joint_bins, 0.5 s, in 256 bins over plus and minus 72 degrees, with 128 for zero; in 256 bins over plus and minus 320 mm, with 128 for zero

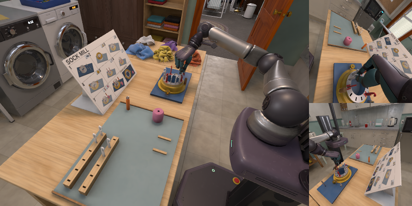R joints 88 94 103 81 -58 85 -66, 466 -276 144, 4 5 -100, 49 87 7, 0, tips 15 37 124, 17 51 125, 6 45 63, -10 43 56, -22 42 51. Torso joints 619. Base. Camera 286 516 624, 28 -69 -67, -90 -43 7

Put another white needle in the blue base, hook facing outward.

128 130 126 128 127 127 127 1 128 128 128 128 128 128 128 128 128 128 128 128 128 128 128 128 128 128 128
